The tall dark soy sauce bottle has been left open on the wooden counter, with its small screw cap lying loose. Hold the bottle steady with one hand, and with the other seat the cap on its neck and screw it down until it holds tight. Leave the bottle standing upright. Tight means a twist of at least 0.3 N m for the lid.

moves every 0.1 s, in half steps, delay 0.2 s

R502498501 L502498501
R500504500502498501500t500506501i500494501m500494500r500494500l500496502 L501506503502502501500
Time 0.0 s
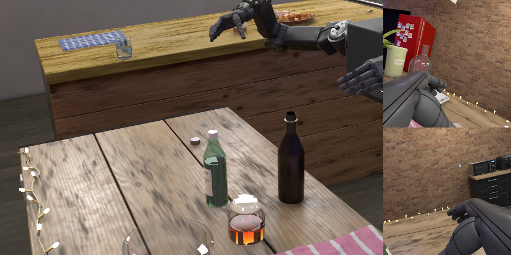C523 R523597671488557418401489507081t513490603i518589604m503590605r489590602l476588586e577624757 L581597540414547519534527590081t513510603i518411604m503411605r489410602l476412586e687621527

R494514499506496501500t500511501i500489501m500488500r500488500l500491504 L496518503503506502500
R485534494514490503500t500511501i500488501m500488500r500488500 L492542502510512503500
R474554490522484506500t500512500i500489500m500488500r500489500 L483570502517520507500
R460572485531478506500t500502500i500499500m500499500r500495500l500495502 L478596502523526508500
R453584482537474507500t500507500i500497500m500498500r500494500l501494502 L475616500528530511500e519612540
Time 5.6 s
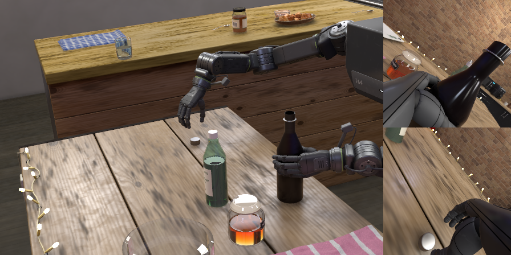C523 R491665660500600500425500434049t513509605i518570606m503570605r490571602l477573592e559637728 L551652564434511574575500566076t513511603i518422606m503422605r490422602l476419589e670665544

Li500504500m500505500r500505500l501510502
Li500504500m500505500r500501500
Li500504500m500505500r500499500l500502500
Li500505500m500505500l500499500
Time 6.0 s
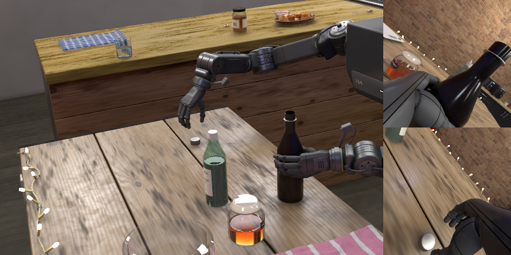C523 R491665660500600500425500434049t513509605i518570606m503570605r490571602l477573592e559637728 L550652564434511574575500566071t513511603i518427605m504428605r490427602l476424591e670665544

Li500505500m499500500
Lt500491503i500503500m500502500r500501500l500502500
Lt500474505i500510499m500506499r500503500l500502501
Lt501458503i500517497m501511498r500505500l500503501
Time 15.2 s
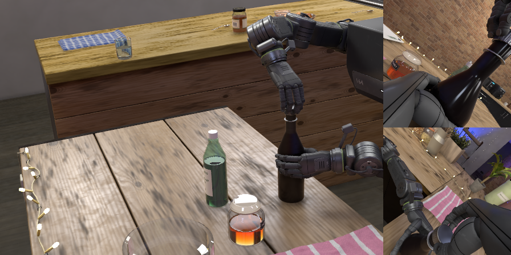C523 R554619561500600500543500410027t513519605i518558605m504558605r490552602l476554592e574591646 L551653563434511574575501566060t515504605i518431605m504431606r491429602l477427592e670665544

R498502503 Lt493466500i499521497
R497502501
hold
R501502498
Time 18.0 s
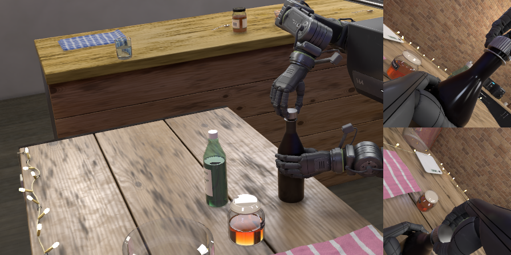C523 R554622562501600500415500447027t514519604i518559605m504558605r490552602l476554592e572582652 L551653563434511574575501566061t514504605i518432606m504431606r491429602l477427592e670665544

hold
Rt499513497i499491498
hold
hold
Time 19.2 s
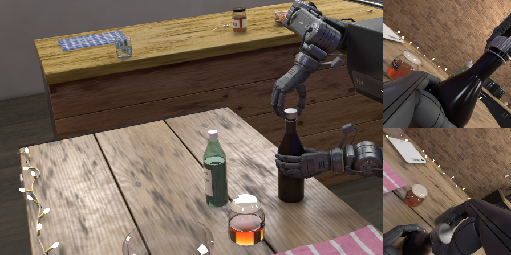C523 R554623562500600500406500465031t514517604i518561605m504560605r490554602l476556592e577582647 L551653563434511574575501566060t514504605i519432606m504431606r491429602l478427592e670666544

Rr500510500
hold
Rt499500500m499501500
hold
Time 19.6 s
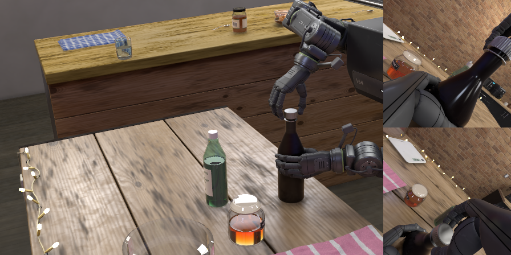C523 R553623562500600500406500465042t513512604i518566605m504566605r490564602l476567592e577582647 L551653563434511574575501566060t514504605i519432606m504431606r491429602l478427592e670665544

R501498503500492500500
R499494502500476500500
R499492502500456500500
R498492503498436499500e460500542
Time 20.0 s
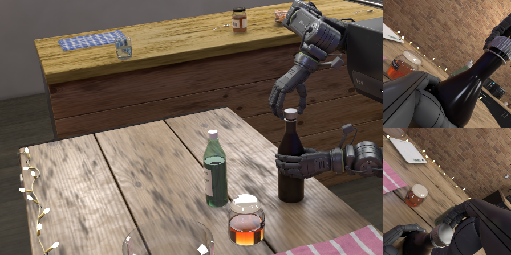C523 R554623562500600500407500463043t513511604i518567605m503567605r490567602l476569592e577582647 L551653563434511574575501566060t514504605i519432606m504431606r491429602l478427592e670665544

R501496503498416499500e451510550
R501498503498400499500
R501500503500388500500
R499500502498382499500
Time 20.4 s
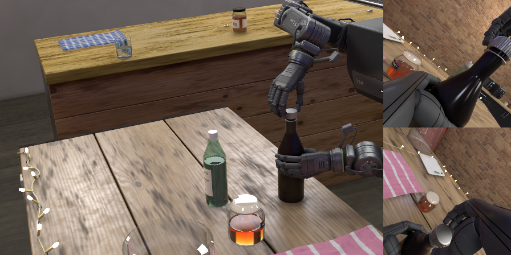C523 R554622562500600500427500432043t513511604i518567605m503567605r490567602l477569592e572582653 L551653563434511574575501566060t514504605i519431606m504431606r491429602l478427592e670666544

R499500502498380499500e473558503
R498502503498380499500e494544483
R499500502498386499500e520524461
R499500502498394499500e544512438
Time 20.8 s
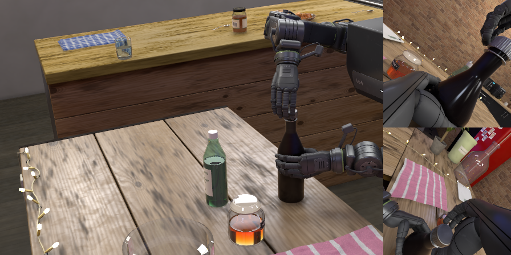C523 R554622562500600501475501403043t513511604i518567605m503567605r490567602l477569592e564591658 L551653563434511574575501566060t514504605i519432606m504431606r491429602l478427592e670665544

R500498500497418501500
R502496501497448501500
hold
hold
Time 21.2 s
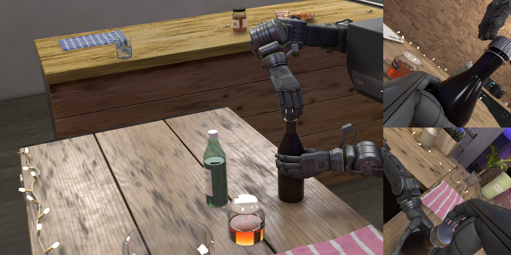C523 R553622562500600500538500407043t513511604i518567605m503567605r490567602l477569592e569594650 L551653563434511574575501566060t514504605i519432606m504431606r491429603l478427592e670665544

Rt500506500i500495500m500495500r500495500l500496500
hold
Ri500495500r500495500l500496500
Rt500504500i500495500m500495500r500495500l500496500
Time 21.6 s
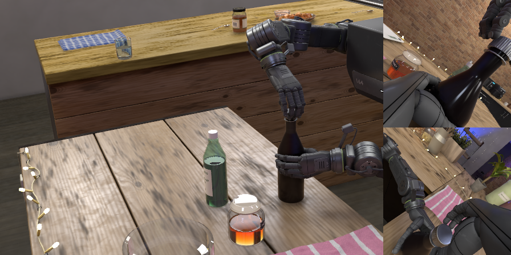C523 R553622562500600500544500410038t513514605i518565605m503565605r490565602l477567592e571594647 L551653563434511574575501566060t514504605i519432606m504431606r491429602l478427592e670666544

Rt500504500i500495500m500496500r500495500l500496500
Rt500504500i500498500m500495500r500495500l500496500
Rt500499500i500501500m500495500r500495500l500495500
Rt500503499i500498499m501500500l500495500
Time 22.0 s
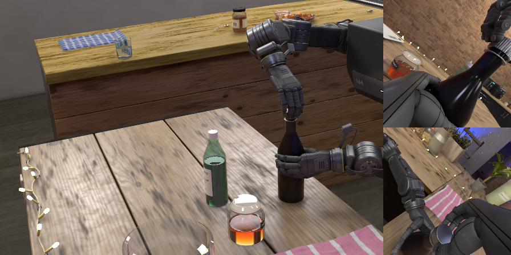C523 R554622562500600500544500410030t513518605i518560605m503560605r490560602l476562592e571594647 L551653563434511574575501566060t514504605i519432606m504431606r491429602l478427592e670666544

Rt501509498i499494499m500499499
Rt501511498
R501500503500514500500m500497499
R501500503500538500500i500494499r500499500l500499500e469480542
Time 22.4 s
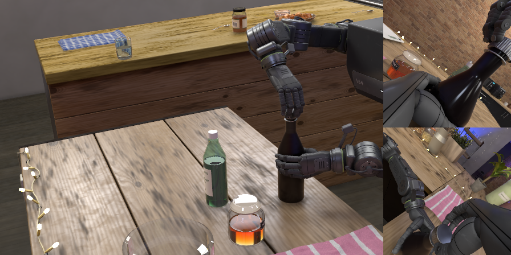C523 R554622562500600500544500410028t513519604i518560605m503559605r490555602l476557592e571594647 L551653563434511574575501566060t514504605i519432606m504431606r491429602l478427592e670666544

R499500502500566500500
R500502504500586500500
R500502504498598499500t500511498i500493499m500497499e479466550
R501502503498604499500t500512497m500496499e491476529
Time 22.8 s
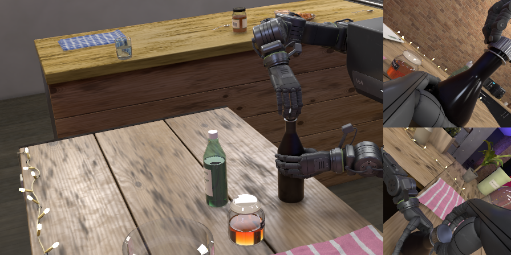C523 R553622562500600501522501402027t513520604i518560605m503559605r490554602l476556592e568592652 L551653563434511574575501566060t514504605i519431606m504431606r491429603l478427592e670665544

R499502502498606499500t500512497i499492498e502484508
R499500502497608501500e513486489 Lt496465500l499505501
R500500500497608501500
R500500500497608501500t501512497
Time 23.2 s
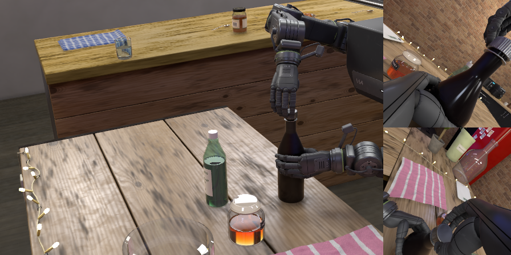C523 R554622562500600501473501404026t513521604i518560606m503559605r490554602l476556592e565586658 L551653563434511574575501566060t514504605i519431606m504431606r491429603l478427592e670665544

R497500501499604502500
R497500501499596502500
R499500502499574502500
R499500502499544502500
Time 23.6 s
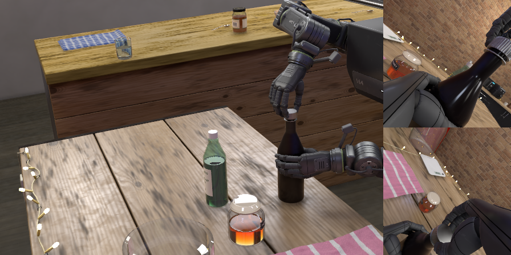C523 R554622562500600500419500442026t513520604i518560605m503558605r490554602l476556592e571583653 L551653563434511574575501566060t514504605i519431606m504431606r491429603l478427592e670666544

R500498504500520500500
hold
hold
R499500502
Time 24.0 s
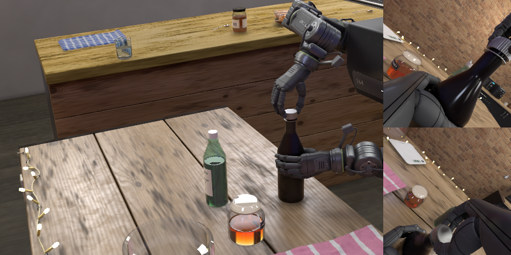C523 R554622562500600500407500464026t513520604i518559605m503558605r490554602l476556592e577582647 L551653563434511574575501566060t514504605i519431606m504431606r491429603l478427592e670666544

hold
hold
Rt500510498i500495499m500498499
Rt500503500i500498500m500499500
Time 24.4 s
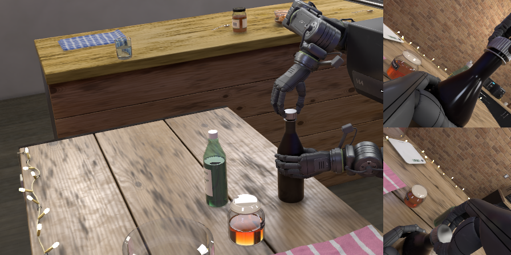C523 R553622562500600500406500465026t513520604i518559605m503558605r490554602l476556592e577582647 L551653563434511574575501566060t514504605i519431606m504431606r491429603l478427592e670666544

Rt500499500i500501500m500501500r500501500l500501500
Rt500499500i500501500m500502500r500502500l500502500
Rt500499500i500502500m500502500r500503500l500503500
Rt500498500i500503500m500503500r500503500l500503500
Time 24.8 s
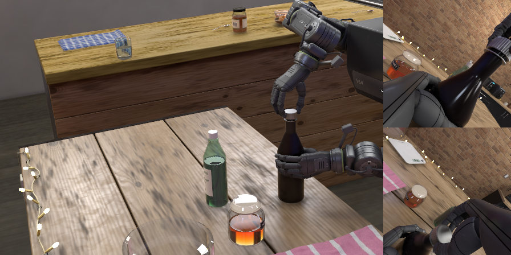C523 R553622562500600500406500465028t513518605i518560605m503559605r490554602l476556592e577582647 L551653563434511574575501566060t514504605i519431606m504431606r491429603l478427592e670666544

R501500503t500495500i500506500m500506500r500507500l500507500
Rt499493499m500506500r500511500l500510500
Rt499495500l500509500
Rt500498500
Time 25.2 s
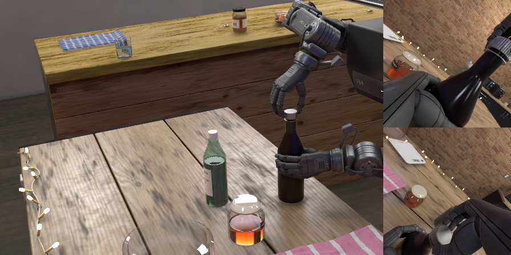C523 R553622562500600500406500465037t513515605i518564605m503563605r490559602l476562592e577583647 L551653563434511574575501566060t514504605i519431606m504431606r491429603l478427592e670666544

R501498503500498500500
R501500503500484500500
R499500502500468500500
R498500503500446500500
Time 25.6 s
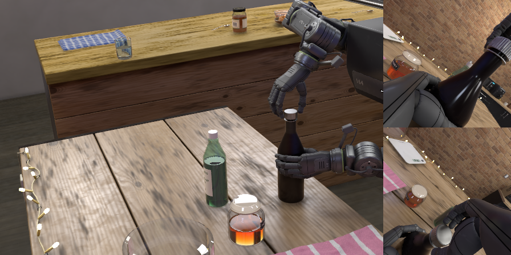C523 R553622562500600500407500464043t513511605i518567605m503566605r490567602l476569592e577582647 L551653563434511574575501566060t514504605i519431606m504431606r491429603l478427592e670666544

R499500502500426500500e456508546
R500500504500406500500
R501500503498392499500
R501498503498384499500
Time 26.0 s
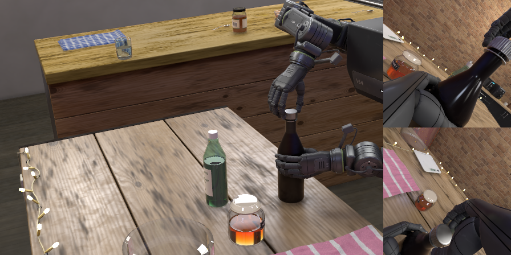C523 R553622562500600501418500443043t513511605i518567605m503566605r490567602l476569592e572583652 L551653563434511574575501566060t514504605i519431606m504431606r491429603l478427592e670666544

R499498502498382499500
R499500502498382499500e484552491
R499502502499382497500e511528472
R501502503498390499500e530512450
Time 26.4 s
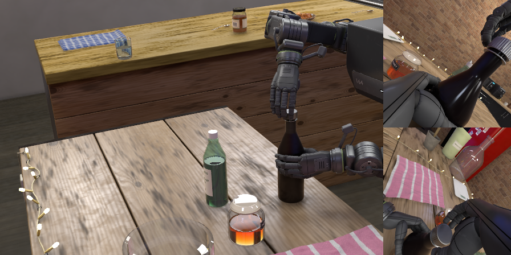C523 R554622562500600501475501403043t513511605i518567605m503566605r490567602l476569592e564590658 L551653563434511574575501566060t514504605i519431606m504431606r491429603l478427592e670665544

R499498502498402499500e554506432
R502496501497432501500
R502496501
hold
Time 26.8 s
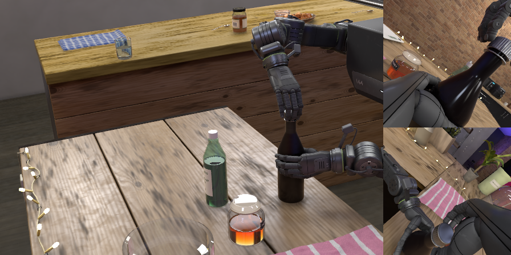C523 R553622562501600501534501406043t513511605i518567605m503566605r490567602l476569592e567594652 L551653563434511574575501566060t514504605i519431606m504431606r491429603l478427592e670666544

Rt500504500i500497500m501497500r500497500l500498500
Rt500506500i500495500m501495500r500495500l500496500
Rt500506500r500495500
Rt500505500i500495500m500495500r500495500l500496500
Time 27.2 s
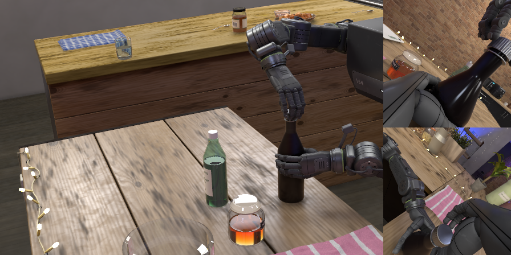C523 R553622562500600500544500410040t513513605i518565605m503565605r490566602l476568592e571594647 L551653563434511574575501566060t514504605i519431606m504431606r491429603l478427592e670665544

Rt500504500i500495500m500495500r500495500l500496500
Rt500504500i500498500m500495500r500495500l500496500
Rt500504500i499501500m500498500r500494500l500496500
Rt500503499i499498499l500494500
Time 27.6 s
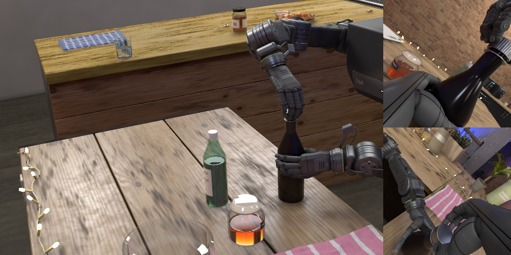C523 R554622562500600500544500410030t513518605i518561605m504560605r490560602l476563592e571594647 L551653563434511574575501566060t514504605i519431606m504431606r491429603l478427592e670665544

Rt500508498i499494499m500498499
Rt500509498i500493499
R501500503500504500500
R501500503500526500500i500493499m500496499r500499500
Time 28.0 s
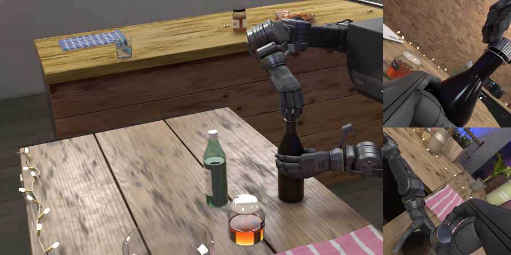C523 R553622562500600500544500410028t513520604i517561605m504559605r490555602l476557592e571594647 L551653563434511574575501566060t514504605i519431606m504431606r491429603l478427592e670665544

R500500504500552500500t501509498
R500500504500578500500
R500500504498592499500t501511498 Lt494465500i498521496m500512497l500506501
R501500503498602499500t501512497i500492498e489460540
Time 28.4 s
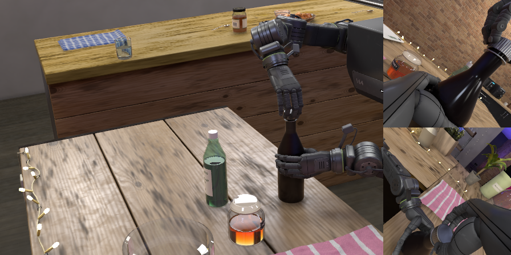C523 R553622562500600501528501404027t513520604i518560605m504559605r490554602l476556592e568593651 L551653563434511574575501566060t514504605i519431606m504431606r491429603l478427592e670665544

R501502503497604501500m500496499e498474520
R499500502497606501500e508484498
R499500502497608501500e519488479
R499500502497608501500
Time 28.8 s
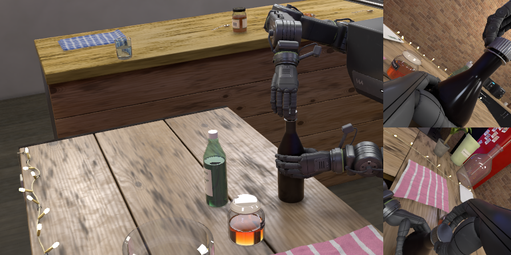C523 R554622562500600501472501404026t513521604i518560605m503559605r490554602l476556592e565586658 L551653563434511574575501566060t514504605i518431605m505431606r491429603l478427592e670665544

R499498502499606502500
R499498502499600502500
R499498502500588500500
R499498502500560500500
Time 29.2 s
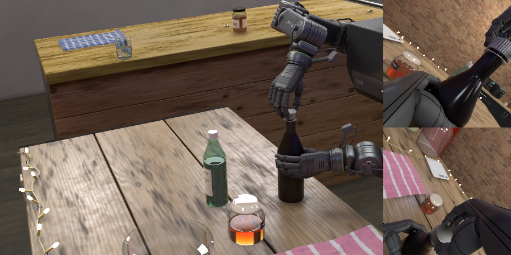C523 R554622562500600500423500436027t512520604i519560605m504559605r490554602l476556592e569584654 L551653563434511574575501566060t514504605i518431605m505431606r491429603l478427592e670665544

hold
R498498503499512502500t505513497
hold
Rt507513497m500495498
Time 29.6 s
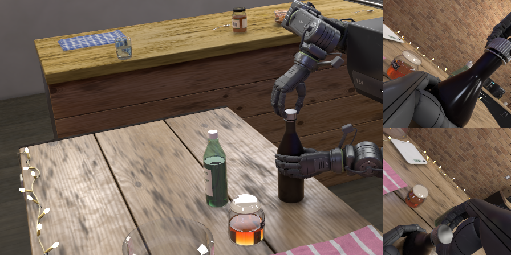C523 R554622562500600500407500464026t509520604i519559605m503559605r490554602l476556592e576583647 L551653563434511575575501566060t514504605i518431605m505431606r491429603l478427592e670666544

hold
Rt504506499i499497499m500498499
R501498503t499500500i499500500m500500501
Rt500499500i500501500m500501500r500501500l500501500
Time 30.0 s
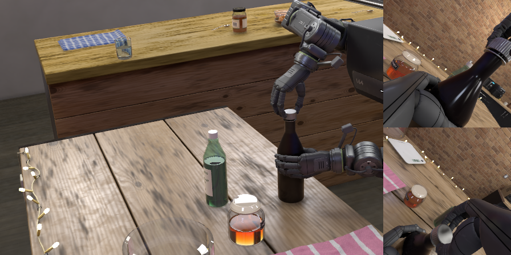C523 R553622562500600500406500465026t510520604i519559605m503559605r490554602l476556592e577583647 L551653563434511575575501566060t514504605i518431605m505431606r491429603l478427592e670665544

Rt500499500i500502500m500502500r500502500l500502500
Rt500499500i500503500m500503500r500503500l500503500
Rt500498500i500503500m500504500r500504500l500504500
Rt501493500i500506500m500506500r500510500l500511500
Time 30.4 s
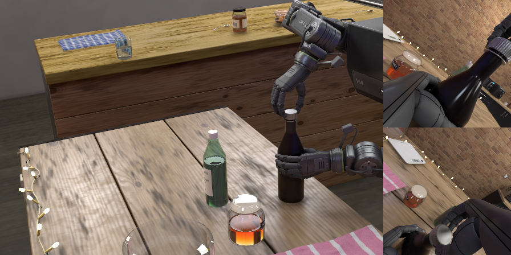C523 R553622562500600500406500465030t509518604i519561605m503560605r490555602l476557592e577583647 L551653563434511574575501566060t514504605i518432605m505431606r491429603l478427592e670665544

Rt502494500i499504500r500511500
Rt503496500i499503500
hold
hold
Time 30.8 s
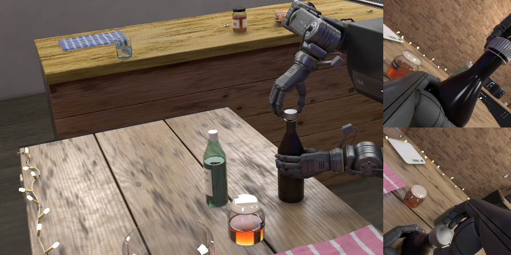C523 R553622562500600500406500465040t510513604i519565605m503566605r490563602l476566592e577583647 L551653563434511574575501566060t514504605i518432605m505431606r491429603l478427592e670665544

hold
R501502503500492500500
R500504504500476500500
R497504505500458500500
R497502505501442498500e462504538
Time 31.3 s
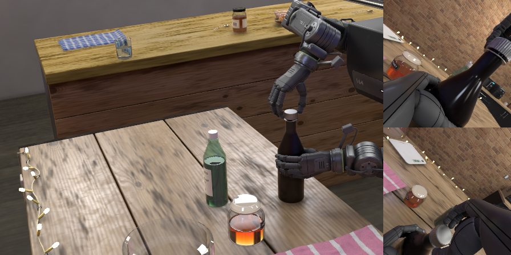C523 R553622562500600500407500463042t512512604i518566605m503567605r490567602l476569592e577583647 L551653563434511574575501566060t514504605i518432605m505431606r491429603l478427592e670665544

R498502503501428498500
R499500502501414498500
R499500502498410499500
R499500502498414499500
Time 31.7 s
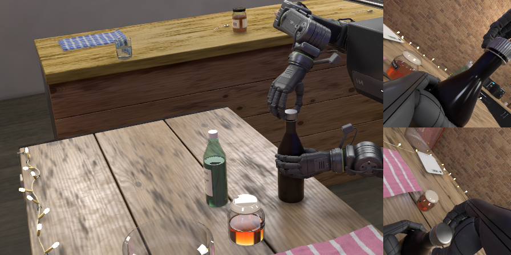C523 R553623562500600501424500435042t512512604i518566605m503567605r490567602l476569592e571583653 L551653563434511574575501566060t514504605i518432605m505431606r491429603l478427592e670665544

R498500503498432499500 Li499520497l499505501
R499500502498458499500
hold
hold
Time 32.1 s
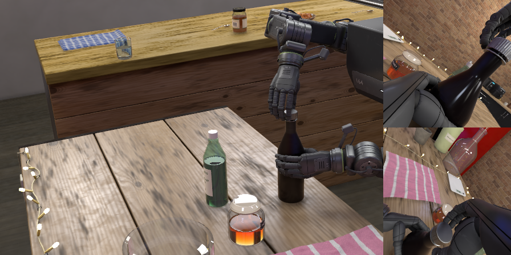C523 R553623562500600500460500408042t512512604i518566605m503567605r490567602l476569592e564589658 L551653563434511574575501566060t514504605i518432605m505431606r491429603l478427592e670665544

Rt501506500i500495500m500495500r500495500l501496500
hold
Rm500495500r500495500
Rt500504500i500496500m500495500r500495500l500497500
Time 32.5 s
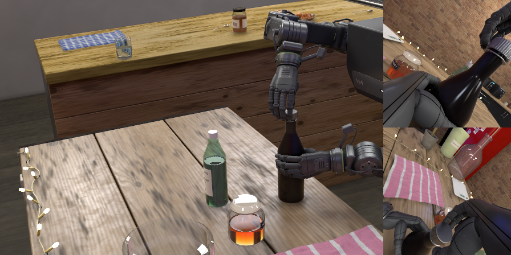C523 R553623562501600500465500406041t512512604i518566605m503566605r490567602l477568592e563591658 L551653563434511574575501566061t514504605i519431606m505431606r491429603l478427592e670665544

Rt500503500i499500500m500495500r500495500l500497500
Rt500503500m500495500r500495500l500497500
Rt500499500m500495500r500494500l500497500
Rt500499500m500499500r500496500l500496500
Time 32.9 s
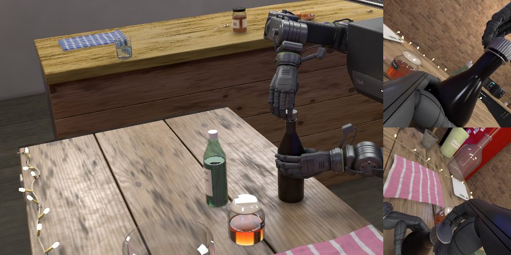C523 R553623562501600500465500406029t513518604i518562605m503558605r490559602l477563592e563591658 L551653563434511574575501566061t514504605i519431606m505431606r491429603l478427592e670665544

Rt501511498i500494499m500497499l500495500
Rt501518496i500490499m500496498
R501500503500508500500m500495498e505488498
R502498501500520500500t502519495i500489498m500494498
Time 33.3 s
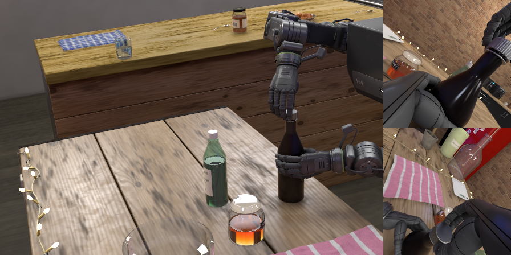C523 R553623562501600500465500406027t513520604i517561605m503557606r490554602l477558592e563591658 L551653563434511574575501566061t514504605i519431606m505431606r491429603l478427592e670665544

R502498501499532502500t503522492i500487496m500493497
R503498499499538502500t504524492i500486496m500492497
R503498499500540500500t506526491i499484496m501490497r500499500l500498500
R504498500500542500500t508529488i499482495m501489496r500498500l500497500
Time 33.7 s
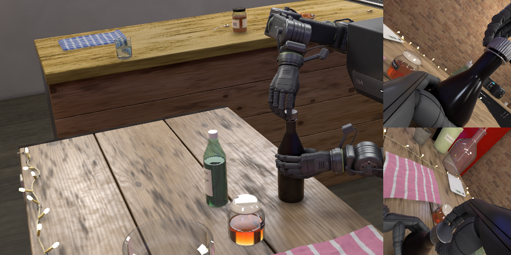C523 R553623562501600500457500410025t511521604i518560605m503557605r490554602l477557592e564588658 L551653563434511574575501566061t514504605i519431606m505431606r491429603l478427592e670665544

R503498499500542500500t509533486i498481494m501488496
R504498500500542500500t510536483i498480493m500486495
R503498499500534500500t512535484
R502498501500524500500
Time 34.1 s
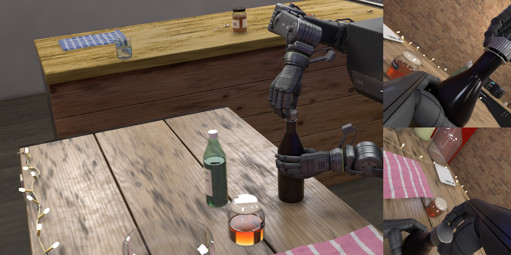C523 R554623562500600500436500424024t507522604i518559605m503557606r490553602l477554592e567586656 L551653563434511575575501566060t514504605i519431606m505431606r491429603l478427592e670665543

Rt516535484
Rt518535483
hold
hold
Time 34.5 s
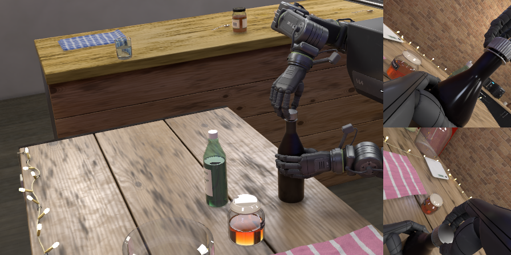C523 R554623561500600499427500432023t504523603i518558605m502557606r490552602l477554592e569584654 L551653563434511575575501566060t514504605i519431606m505431606r491429603l478427592e670665543

R499498502502508501500t519535483
R498498503502516501500
Rt520536482
R501498503500512500500
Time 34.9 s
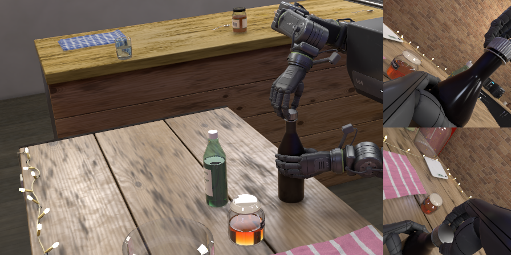C523 R554623561500600500426500433023t504523603i518559605m503557606r490552602l477554592e570584654 L551653563435511575575501566060t514504605i519431606m505431606r491429603l478427592e670665543

Rt521536482
hold
hold
R499498502t516528489i499485496m501489496
